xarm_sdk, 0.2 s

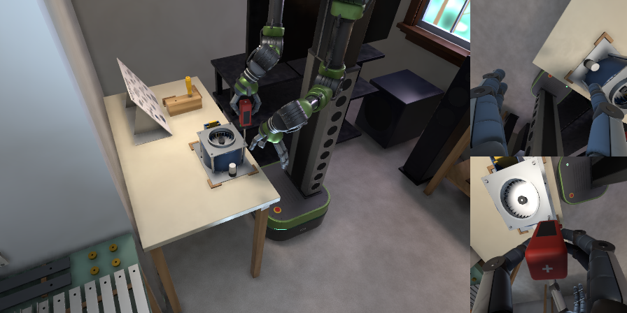R 405 143 1109, 1 0 -100, -98 18 -1, 35, tips 0 -27 145, 12 25 146, -12 26 145. L 402 342 1039, 0 -1 -100, 50 -86 1, 126, tips 0 75 146, 12 -74 146, -12 -74 147. Base. Camera 857 1047 1867, -29 -64 -71, -91 41 1
right.set_servo_cartesian([404.6, 143.3, 1109.5, -179.6, 0.3, -100.2])
right.set_gripper_position(238)
right.move_thumb(0.0, -27.0, 144.8)
right.move_index(11.5, 25.3, 145.7)
right.move_middle(-11.5, 25.5, 145.4)
left.set_servo_cartesian([401.6, 342.4, 1039.3, 179.6, 0.0, 30.3])
left.set_gripper_position(850)
left.move_thumb(0.0, 74.8, 145.5)
left.move_index(11.5, -74.3, 146.3)
left.move_middle(-11.5, -74.0, 146.7)
base.move(0.0, 0.0, 0.0)

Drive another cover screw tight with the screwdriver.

right.set_servo_cartesian([404.7, 142.7, 1106.0, -179.6, 0.3, -100.2])
right.set_gripper_position(137)
right.move_thumb(0.0, 5.8, 131.3)
right.move_index(11.5, -1.8, 135.6)
right.move_middle(-11.5, -2.1, 134.1)
left.set_servo_cartesian([401.4, 342.3, 1039.4, 179.6, 0.0, 30.3])
left.set_gripper_position(846)
left.move_index(11.5, -74.3, 146.4)
left.move_middle(-11.5, -73.9, 146.8)
base.move(0.1, 0.0, 0.0)
